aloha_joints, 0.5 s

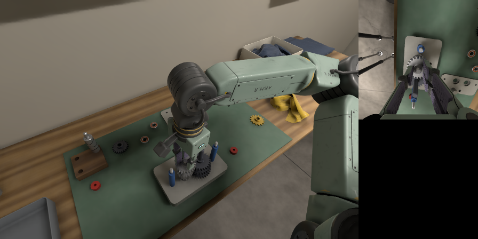R joints 57 112 -66 126 -58 95 -21, 551 79 986, -1 0 -100, 99 10 -1, 22. Torso joints 618. Base. Camera 369 227 1421, 54 -37 -75, -55 -83 1
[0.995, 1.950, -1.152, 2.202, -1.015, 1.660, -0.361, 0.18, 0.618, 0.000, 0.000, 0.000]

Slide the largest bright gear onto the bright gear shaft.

[0.996, 1.934, -1.180, 2.227, -1.043, 1.637, -0.352, 0.10, 0.618, 0.000, 0.000, 0.000]
